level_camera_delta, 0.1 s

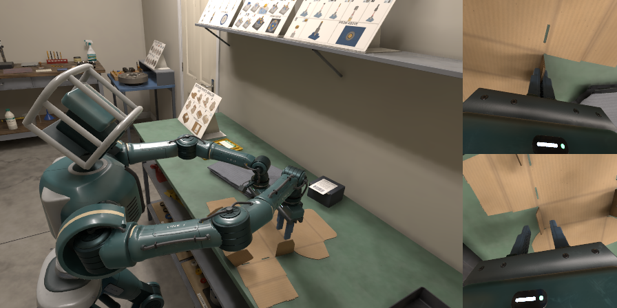R 203 668 763, -3 100 -1, -36 0 93, 40. L 139 739 963, 2 100 0, -36 0 93, 2. Base. Camera 781, 2 45 89, 100 -4 0

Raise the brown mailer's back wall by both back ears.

R500500500 L497499499502500493498 B500500500
